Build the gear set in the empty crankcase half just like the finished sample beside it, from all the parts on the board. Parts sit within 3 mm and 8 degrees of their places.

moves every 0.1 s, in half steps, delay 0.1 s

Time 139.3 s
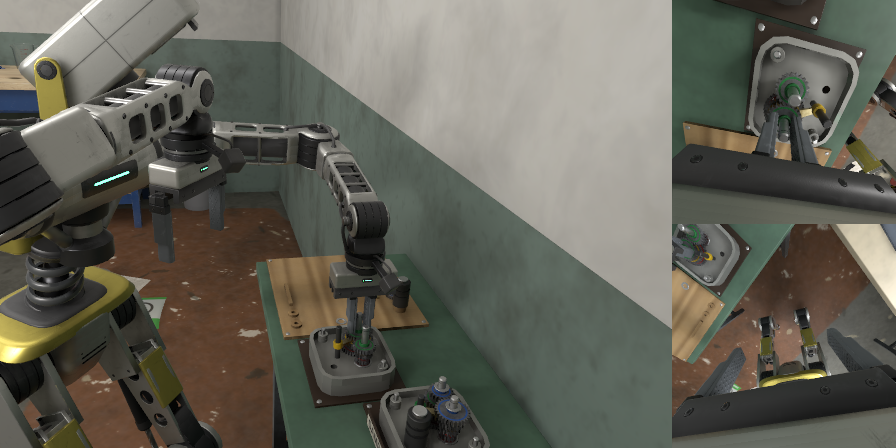C524 R454586423500600500463500407110e431541355 L519640451501600500403500477018e495574519

hold
hold
hold
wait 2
L500478500
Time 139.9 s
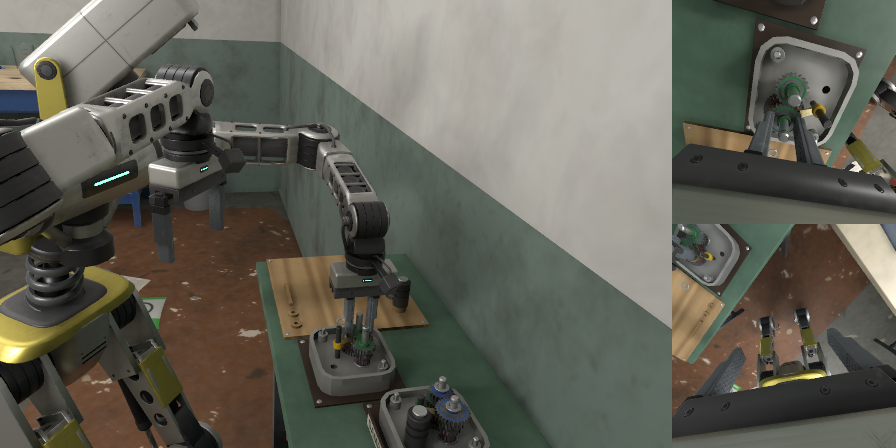C524 R454586423500600500463500407110e431541355 L519640451501600500403500477028e495574519

L500454500
L501426504
L501410513
L504404536
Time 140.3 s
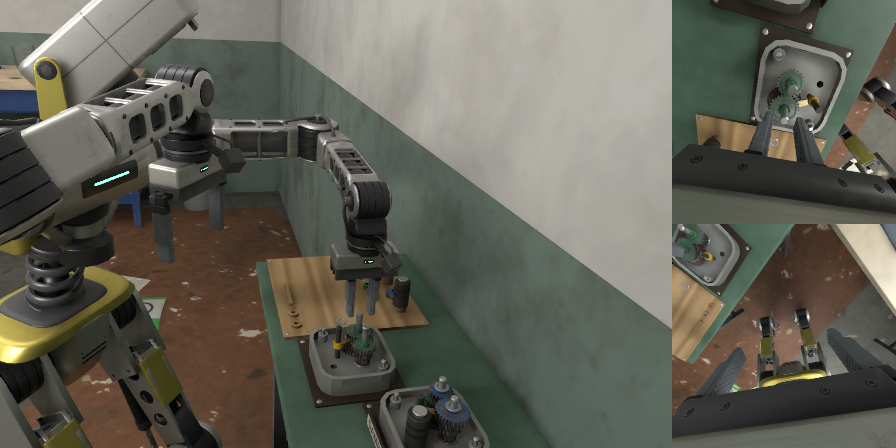C524 R454586423500600500463500407110e431541355 L519631452501600500403501477028e495570520

L508412563
L512444591
L515484610500502502500
L516520617e462506586
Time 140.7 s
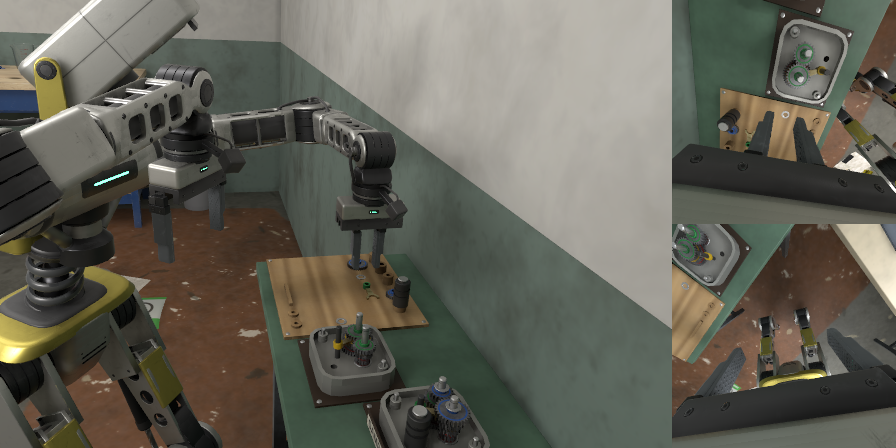C524 R454586422500600500463500407110e431541355 L521614464501600500403501477028e492564530

L515542614502502500500e456512582
L512556608
L513568602500502500500
L513576595
